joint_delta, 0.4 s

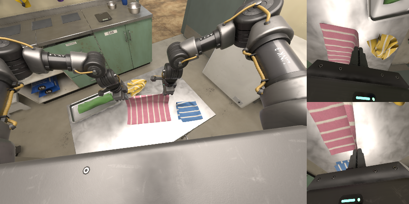R joints 97 17 -122 107 -55 -7 87, 492 -119 971, 10 7 -99, 99 0 10, 2. L joints 90 24 -113 107 -55 -10 79, 495 125 960, 10 -21 -97, 99 0 10, 2. Torso joints 854. Base. Head -7 60. Camera 114 3 1534, 49 -7 -87, -12 -99 1

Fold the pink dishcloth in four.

R470478463625494298618498 L469501463615519312560498 T501 B500500500
